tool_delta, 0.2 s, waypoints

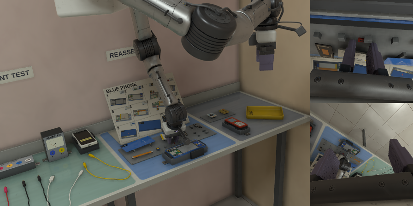R 319 279 983, 0 100 0, -21 0 -98, 94. L 13 694 1308, -14 90 41, -94 0 -33, 23. Camera 721, -3 36 93, 100 10 0

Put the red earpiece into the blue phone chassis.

R500500500 L500499505500500500500
